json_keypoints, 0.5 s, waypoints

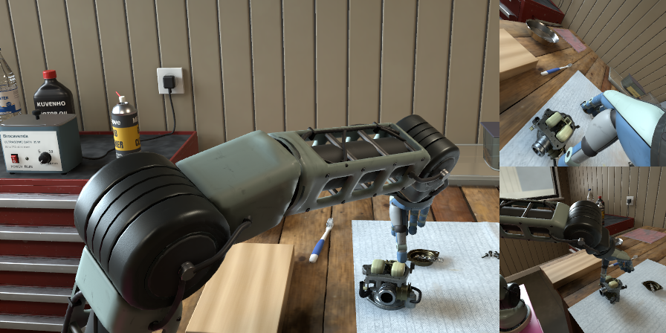R 628 -507 117, 0 -1 -100, 100 -2 0, 80, tips 12 -7 104, 18 86 105, 3 86 105, -11 86 102, -24 84 88. Camera -267 -422 561, 93 16 -33, 16 -99 -5
{"arm": {"points": [627.3, -505.9, 237.2, 577.4, -505.9, 117.1, 677.7, -507.7, 117.3], "thumb": [12.5, -7.1, 104.2], "index": [17.8, 85.5, 105.4], "middle": [3.3, 85.9, 105.3], "ring": [-10.5, 85.9, 102.2], "little": [-23.5, 84.5, 87.7]}}

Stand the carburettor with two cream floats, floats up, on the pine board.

{"arm": {"points": [634.0, -491.9, 186.5, 584.0, -493.7, 66.4, 684.6, -492.2, 66.6], "thumb": [12.6, -6.7, 104.7], "index": [17.7, 85.8, 105.6], "ring": [-10.6, 85.9, 102.2], "little": [-23.7, 85.7, 87.5]}}
